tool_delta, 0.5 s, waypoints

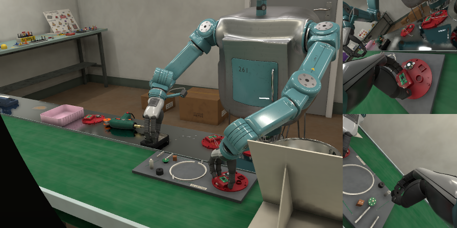R -90 511 1113, -7 98 -16, -36 -17 -92, 15, tips 15 30 124, 24 62 126, 6 59 125. L 127 593 951, 0 100 0, 44 0 -90, 58, tips 15 -11 124, 24 -83 126, 6 -83 125. Base. Camera 624, -2 36 93, 100 6 0

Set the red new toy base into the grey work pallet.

R500500500500500500485t501519494i498490497m500491496 L500499476500500479501t500500500i500500500m500499500
